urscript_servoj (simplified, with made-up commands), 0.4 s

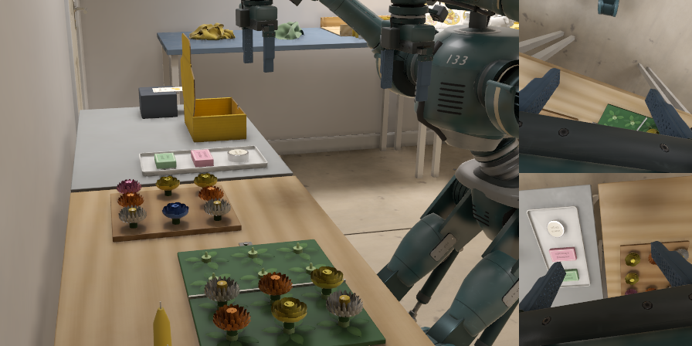R joints 133 23 -114 74 -52 97 -135, 490 -137 271, 0 0 -100, 0 100 0, 110. L joints 140 45 -101 116 -47 98 -109, 314 161 258, 0 0 -100, 0 100 0, 110. Torso joints 259. Base. Camera 1030 1258 529, -34 -88 -32, -93 36 0
right: servoj([2.3226, 0.4044, -1.9851, 1.2871, -0.8999, 1.7003, -2.3611])
right: rq_move(0)
left: servoj([2.4486, 0.7877, -1.7560, 2.0245, -0.8259, 1.7086, -1.9089])
left: rq_move(0)
set_torso([0.259])
set_base([0.000, 0.000, 0.0000])

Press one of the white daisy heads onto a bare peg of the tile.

right: servoj([2.3213, 0.4033, -1.9854, 1.2849, -0.9001, 1.7005, -2.3622])
left: servoj([2.4475, 0.7874, -1.7565, 2.0233, -0.8267, 1.7086, -1.9099])
set_base([0.002, 0.001, -0.0172])
